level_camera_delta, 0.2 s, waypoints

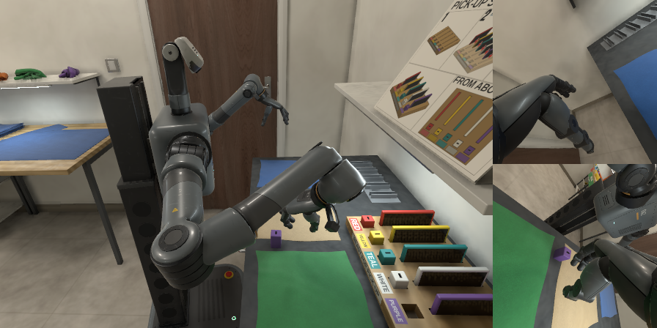R 128 492 591, 18 94 31, -88 2 47, 44, tips 17 16 124, 26 77 124, 6 77 125, -13 40 67. L 120 428 1293, 0 100 0, -99 0 -15, 96, tips 17 13 122, 29 -106 123, 6 -107 125, -18 -107 121. Base. Camera 1379, -2 45 89, 100 5 0

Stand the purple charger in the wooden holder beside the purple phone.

R477502500500485501499t500500500i500500500m500500500r500500500 L500500500 B500500500
